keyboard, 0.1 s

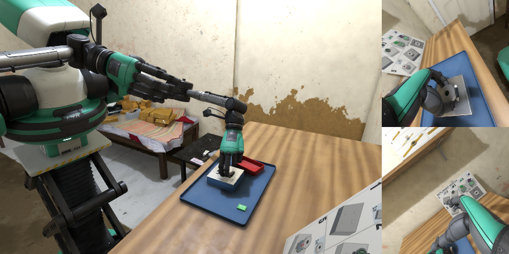R -56 103 541, 87 35 34, 34 6 -94, 96, tips 15 -12 123, 21 106 124, 4 106 125, -13 107 122, -28 104 102. L 109 450 677, -1 100 0, 27 0 96, 42, tips 17 -17 124, 24 -74 125, 6 -74 125, -10 -42 57, -22 -42 51. Base. Camera 502, -1 39 92, 100 3 0

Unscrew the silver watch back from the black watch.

L> x14 thumb -1 10 2 index 1 -5 1 middle 0 -5 2 ring 0 1 0
